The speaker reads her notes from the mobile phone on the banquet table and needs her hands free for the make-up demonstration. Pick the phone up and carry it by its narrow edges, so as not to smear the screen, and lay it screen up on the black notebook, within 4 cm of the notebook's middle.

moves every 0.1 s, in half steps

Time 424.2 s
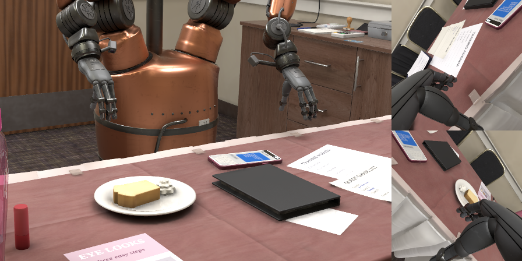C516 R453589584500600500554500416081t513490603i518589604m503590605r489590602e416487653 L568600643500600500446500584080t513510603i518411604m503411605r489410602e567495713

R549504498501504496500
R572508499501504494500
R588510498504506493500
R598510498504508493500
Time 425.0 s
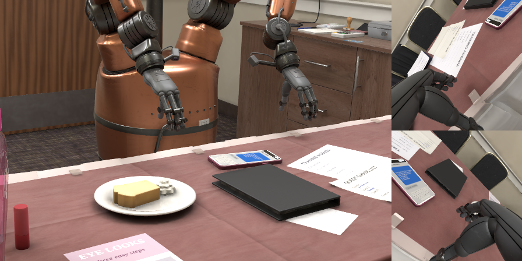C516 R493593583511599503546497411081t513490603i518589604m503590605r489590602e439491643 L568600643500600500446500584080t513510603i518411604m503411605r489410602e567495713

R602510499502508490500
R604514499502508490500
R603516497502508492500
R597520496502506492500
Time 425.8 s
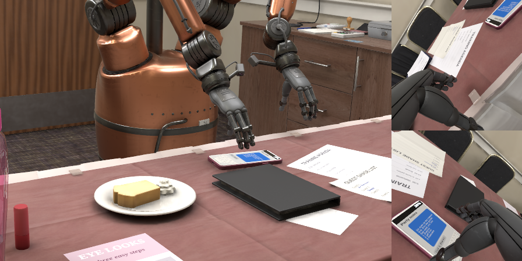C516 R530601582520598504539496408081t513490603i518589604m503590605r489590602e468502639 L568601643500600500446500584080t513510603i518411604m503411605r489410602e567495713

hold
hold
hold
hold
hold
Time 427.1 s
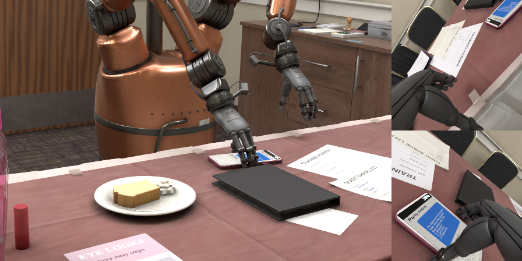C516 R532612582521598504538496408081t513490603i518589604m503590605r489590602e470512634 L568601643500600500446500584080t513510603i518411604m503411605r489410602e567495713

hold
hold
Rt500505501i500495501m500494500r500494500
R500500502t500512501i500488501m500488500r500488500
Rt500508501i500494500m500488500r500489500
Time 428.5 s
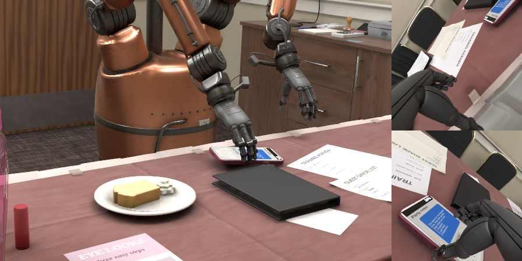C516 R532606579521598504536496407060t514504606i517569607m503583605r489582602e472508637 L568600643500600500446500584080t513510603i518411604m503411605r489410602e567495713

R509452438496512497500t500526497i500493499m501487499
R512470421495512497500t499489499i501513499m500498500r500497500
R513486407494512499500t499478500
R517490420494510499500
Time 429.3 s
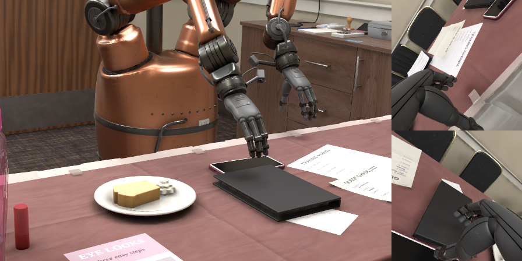C516 R536598558523597497526491404062t513502604i518577605m503576605r490577602e494518645 L568600643500600500446500584080t513510603i518411604m503411605r489410602e567495713

R511500517502494502500t500492500i500507500m500508500r500508500
R521502535501486506500t500487499i500510500m500513500r500512500
R530508551500480508500
R535514558502476511500i500505499r500505500
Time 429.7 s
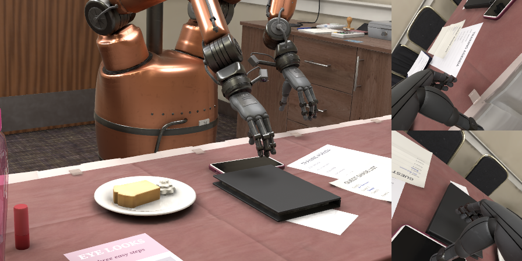C516 R540600564519598500535493406081t512491604i518586605m503588606r489588602e494516647 L568600643500600500446500584080t513510603i518411604m503411605r489410602e567495713

R538516561502474511500m500502500
R537518559502474511500
R529516549502480509500
R521514535503486507500
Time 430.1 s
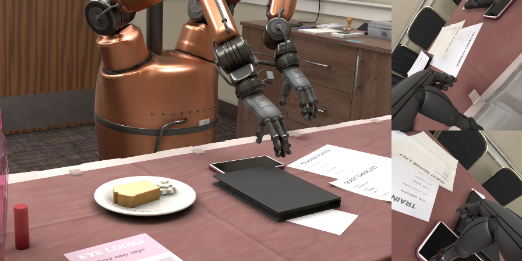C516 R547603577511599504551498414081t513489603i518589604m503589606r489590602e497514650 L568601643500600500446500584080t513510603i518411604m503411605r489410602e567495713

R510508519501492504500
R503502507
hold
hold
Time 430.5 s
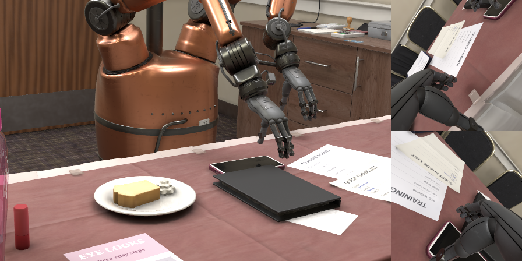C516 R549604579509599505554499416081t513489603i518589604m503589606r489590602e498515651 L568601643500600500446500584080t513510603i518411604m503411605r489410602e567495713

R500512500
R502526500
R500532500
R500528500
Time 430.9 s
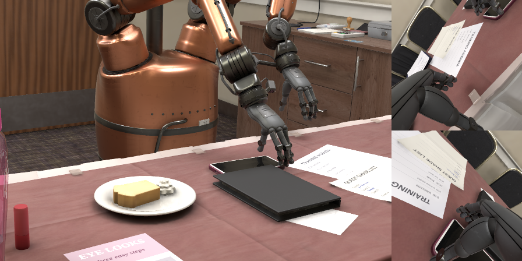C516 R549610579509599505554499416081t513489603i518589604m503589606r489590602e498517649 L568601643500600500446500584080t513510603i518411604m503411605r489410602e567495713

R500518502
R500510502
R494504507500498500500
R489502514500492500500
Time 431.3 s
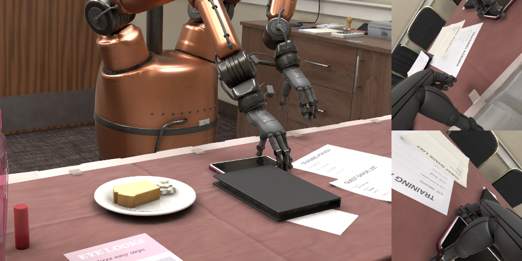C516 R548612580509599505555499417081t513489603i518589604m503589606r489590602e496518648 L568601643500600500446500584080t513510603i518411604m503411605r489410602e567495713

R485500521500484500500
R480500528500476500500
R475500532500470500500
R474498529500468500500
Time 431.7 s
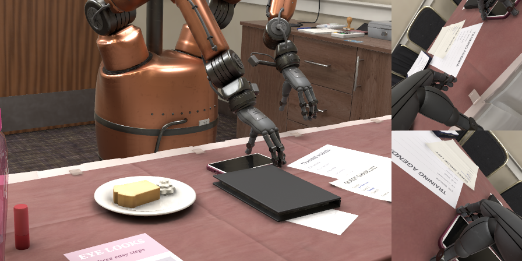C516 R544612586508600506570499428081t513489603i518589604m503591605r489590602e483514640 L568601643500600500446500584080t513510603i518411604m503411605r489410602e567495713

R476498526502472498500
R479498520502476498500
R490496510500486500500m501498500
R500494502
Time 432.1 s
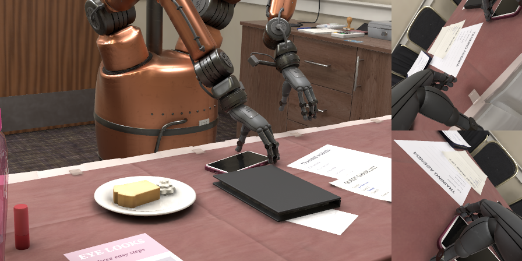C516 R540612589507599507579499439081t512489603i518589604m504590605r489590602e474513635 L568601643500600500446500584080t513510603i518411604m503411605r489410602e567495713

R502482498500502500500
R499468496m499500500
R485462483500504500500m499501500e510472520
R474464470500506500500
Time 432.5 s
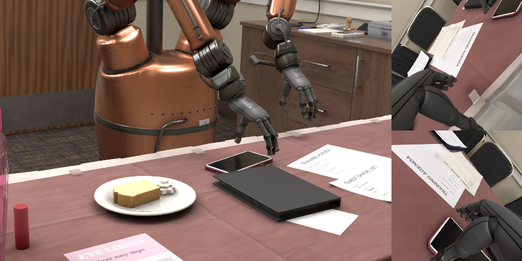C516 R539605587508599507578499437081t513489603i518589604m503589605r489590602e475509638 L568600643500600500446500584080t513510603i518411604m503411605r489410602e567495713

R466478458500506500500
R459492451500506500500
R464502458500506500500
R472502468
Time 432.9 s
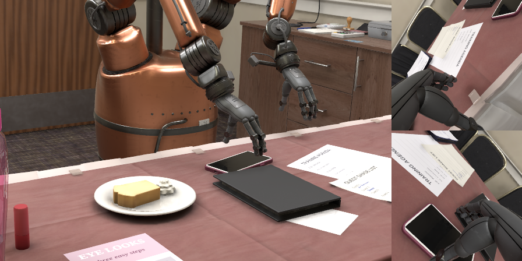C516 R531604578508599507575499434081t513489603i518589604m503590605r489590602e473508637 L568601643500600500446500584080t513510603i518411604m503411605r489410602e567495713

R485500483500502500500
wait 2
R500498500
R500500500
R500508498
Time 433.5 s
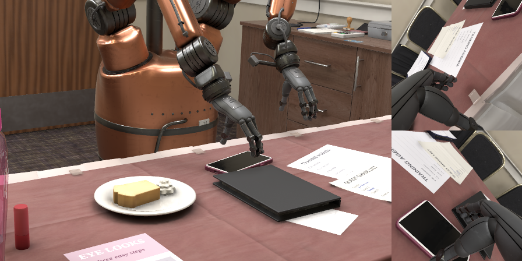C516 R530604576508599507575499434081t513489603i518589604m503590605r489590602e473509636 L568601643500600500446500584080t513510603i518411604m503411605r489410602e567495713

R500518498500502500500
R500522500
R500522500500502500500
R500522500
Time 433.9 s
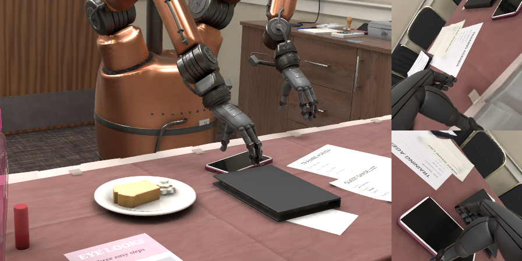C516 R530608576508599507574499432081t513489603i518589604m503590605r489590602e473512634 L568601643500600500446500584080t513510603i518411604m503411605r489410602e567495713

R500520500
R500518500
R500514500
hold
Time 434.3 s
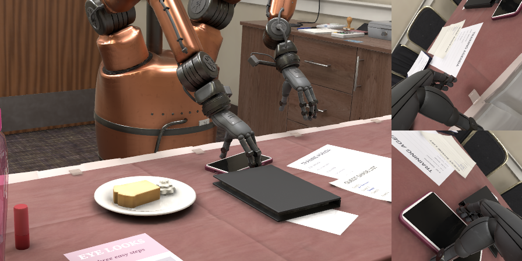C516 R530612576508599507574499432081t513489603i518589604m503589605r489590602e472515633 L568601643500600500446500584080t513510603i518411604m503411605r489410602e567495713

hold
R500500502t500505501i499495501m500494500r500494500
R500498502t500512501i499488501m500488500r500488500
Rt500508501i500494500m500488500r500489500
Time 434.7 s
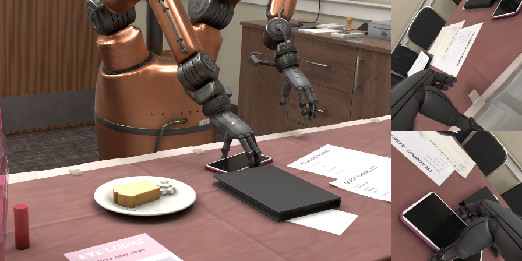C516 R530612576508599507574499432077t513494604i517583606m503584605r489583602e472515633 L568601643500600500446500584080t513510603i518411604m503411605r489410602e567495713

Rt500501500i501500500m500495500r500496500
Rt500509502i500498501m501500500r501500500
Rt500522502i500490502m501497501r500499500
Rt500533500i499484501m500493500r500497500
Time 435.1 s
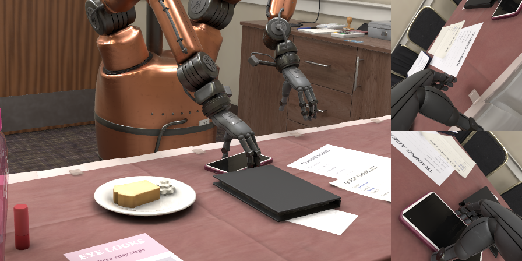C516 R530612576508599507574499432074t513496604i518582606m503582605r490582602e472515633 L568601643500600500446500584080t513510603i518411604m503411605r489410602e567495713

R500496500t500533499i499482501m500491500r500495501
R500486500m500490500
R500472500
R500456498500504500500i500482501
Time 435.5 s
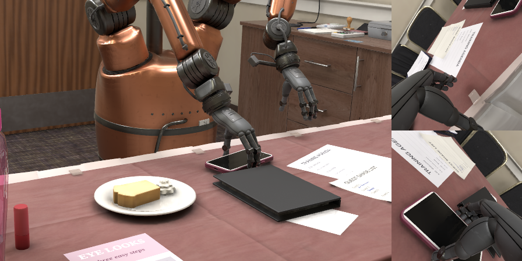C516 R530609576508599507574499432072t513497605i517582606m503582605r489582602e472513634 L568601643500600500446500584080t513510603i518411604m503411605r489410602e567495713

R500448490500510500500
R507452465500516500500
R515464438500522500500
R521482421500526500500
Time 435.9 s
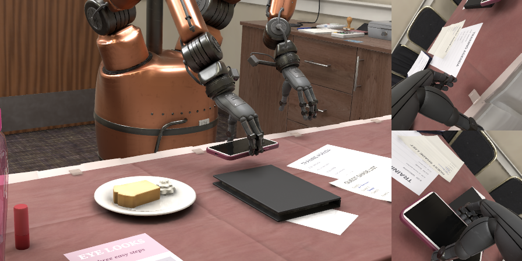C516 R531600568509599506566499424072t513497605i518582606m503582605r489582602e480511639 L568600643500600500446500584080t513510603i518411604m503411605r489410602e567495713

R520492414500526500500
R518502422498522500500
R516510434498520500500
R512514451498514500500
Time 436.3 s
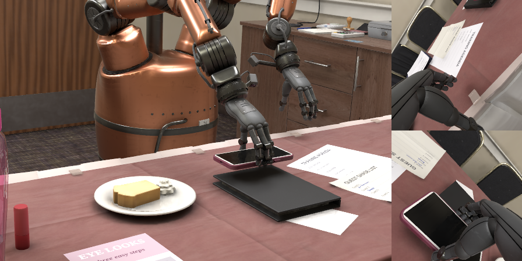C516 R535601551509599505552499414072t513497605i518582606m503582605r489582602e488530636 L568601643500600500446500584080t513510603i518411604m503411605r489410602e567495713

R511514468498508498500
R506508483
hold
R500496500500500500500
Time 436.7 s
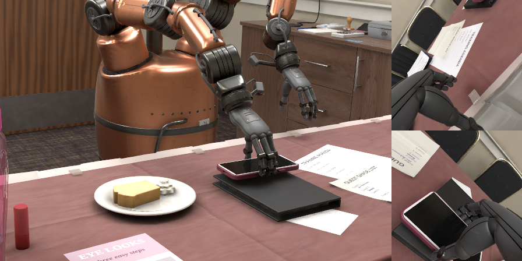C516 R536604547510599504549499413072t513497605i518582606m503582605r489582602e487540634 L568601643500600500446500584080t513510603i518411604m503411605r489410602e567495713

R500496500
hold
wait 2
Rt499531499
hold
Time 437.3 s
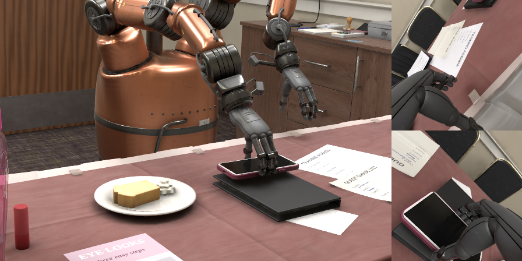C516 R537603547510599504549499413072t513497605i518582606m503582605r489582602e487541634 L568601643500600500446500584080t513510603i518411604m503411605r489410602e567495713

R500496502
hold
hold
hold
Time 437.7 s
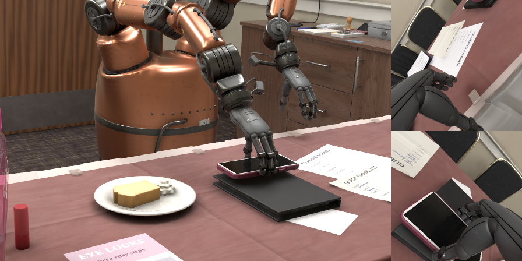C516 R537603547510599504549499413072t512497605i518582606m503582605r489582602e487540634 L568601643500600500446500584080t513510603i518411604m503411605r489410602e567495713

R500506500
R500514500
R500516500
R500510500
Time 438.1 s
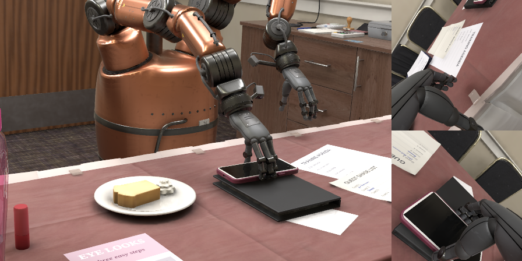C516 R537606547510599504549499413072t512497605i518582606m503582605r489582602e486543634 L568601643500600500446500584080t513510603i518411604m503411605r489410602e567495713

R500508502
R500506502
R500502500
hold
